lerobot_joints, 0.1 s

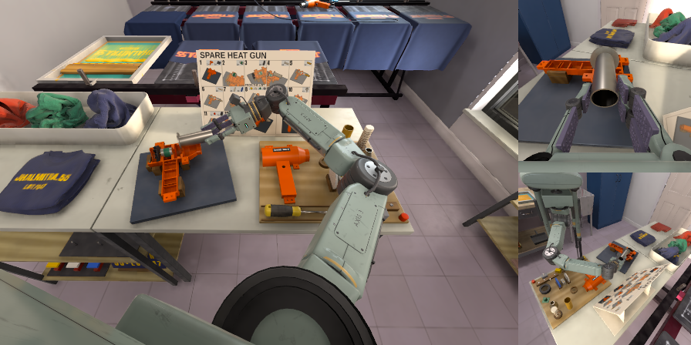R joints 23 80 -82 79 -35 76 -79, 660 352 108, -57 74 -35, 79 61 1, 37. Torso joints 610. Base. Head 20 50. Camera 228 26 535, 60 22 -77, 34 -94 0
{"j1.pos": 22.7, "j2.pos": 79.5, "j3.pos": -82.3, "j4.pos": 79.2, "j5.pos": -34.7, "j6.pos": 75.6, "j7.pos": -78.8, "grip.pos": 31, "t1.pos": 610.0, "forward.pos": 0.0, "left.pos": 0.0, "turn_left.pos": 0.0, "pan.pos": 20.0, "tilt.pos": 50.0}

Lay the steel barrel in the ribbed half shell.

{"j1.pos": 23.2, "j2.pos": 78.8, "j3.pos": -82.7, "j4.pos": 81.8, "j5.pos": -35.5, "j6.pos": 71.0, "j7.pos": -76.6, "grip.pos": 27, "t1.pos": 610.1, "forward.pos": -0.1, "left.pos": -0.1, "turn_left.pos": 0.0, "pan.pos": 20.0, "tilt.pos": 50.0}
